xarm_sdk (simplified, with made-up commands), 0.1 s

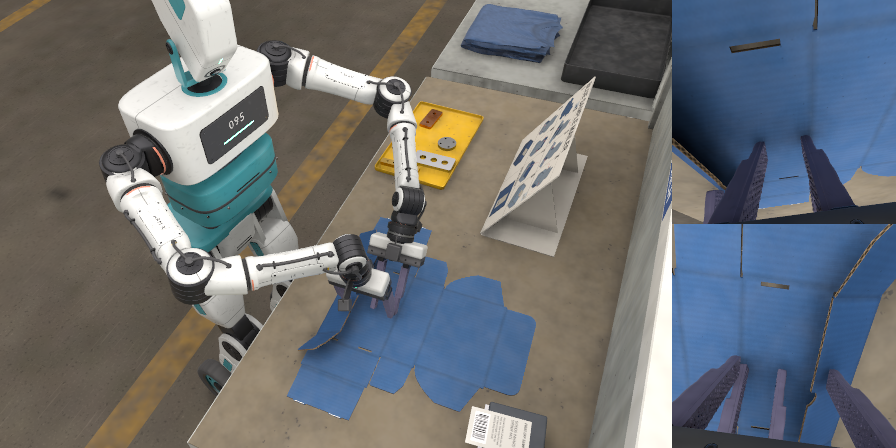R 526 -49 53, -2 24 -97, -98 -21 -3, 100. L 546 -12 20, 14 -62 -77, 97 22 0, 40. Base. Camera 1007 -686 1187, -45 52 -73, 80 60 -7
right.set_servo_cartesian([525.7, -49.2, 53.0, -178.4, 13.9, -77.7])
right.set_gripper_position(665)
left.set_servo_cartesian([546.0, -12.3, 19.5, 179.7, 39.3, 102.7])
left.set_gripper_position(264)
base.move(0.0, 0.0, 0.0)

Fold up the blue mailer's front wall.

right.set_servo_cartesian([504.2, -55.0, 71.1, -176.2, 14.1, -77.3])
right.set_gripper_position(664)
left.set_servo_cartesian([541.0, -12.1, 2.7, 180.4, 37.9, 102.7])
left.set_gripper_position(267)
